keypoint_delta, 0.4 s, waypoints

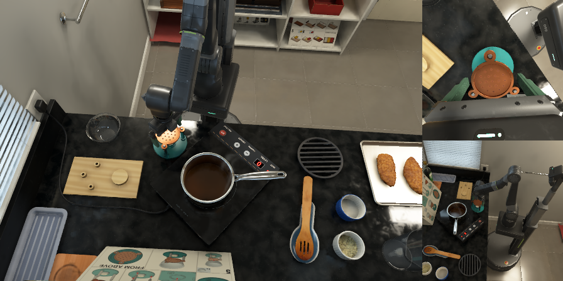R -139 916 506, 0 100 0, 64 0 77, 110. Base. Camera 1010, 2 89 46, 100 -3 0

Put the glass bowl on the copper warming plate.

R491454499 B500500500
